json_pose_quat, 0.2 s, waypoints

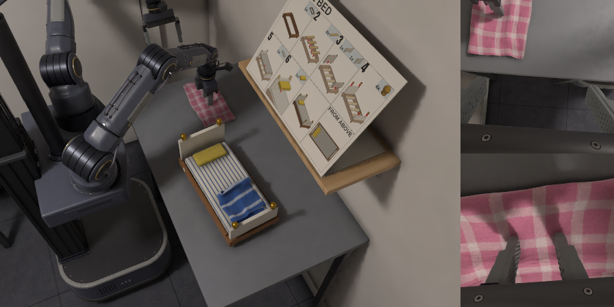R 544 90 776, -1 0 -100, -1 -100 0, 38. L 452 282 935, 0 -47 -88, -100 -1 0, 110. Base. Camera 138 -1022 2019, 25 54 -81, 91 -40 1
{"right": {"position": [0.544, 0.090, 0.776], "rotation": [0.001, 1.000, -0.005, -0.004], "gripper": 0.038}, "left": {"position": [0.452, 0.282, 0.935], "rotation": [0.170, 0.688, -0.684, 0.171], "gripper": 0.110}, "base": [0.000, 0.000, 0.000]}

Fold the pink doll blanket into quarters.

{"right": {"position": [0.543, 0.090, 0.773]}}
